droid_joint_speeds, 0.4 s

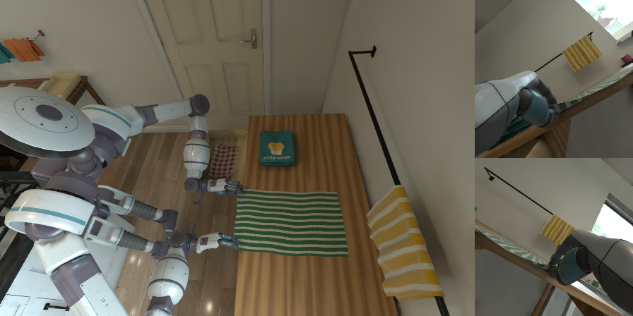R joints 85 46 -118 124 -51 -96 115, 592 -123 796, 81 1 -58, 58 0 81, 0, tips 22 53 151, 30 69 154, 6 65 153. L joints 85 49 -119 123 -54 -95 116, 593 146 795, 83 0 -56, -56 0 -83, 0, tips 22 -54 151, 30 -72 154, 6 -68 153. Torso joints 440. Base. Camera 758 -407 1886, -14 57 -81, 99 8 -12

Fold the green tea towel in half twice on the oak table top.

[0.17, 0.10, 0.08, 0.24, 0.51, 0.16, -0.15, 1.00, 0.000, 0.000, 0.000, 0.000, 0.000, 0.000, 0.002, -0.002, -0.001, 0.17, 0.11, 0.06, 0.24, 0.48, 0.18, -0.15, 1.00, 0.000, 0.000, 0.000, 0.000, 0.000, 0.000, 0.000, 0.000, 0.000, -0.002, 0.000, 0.000, 0.000]
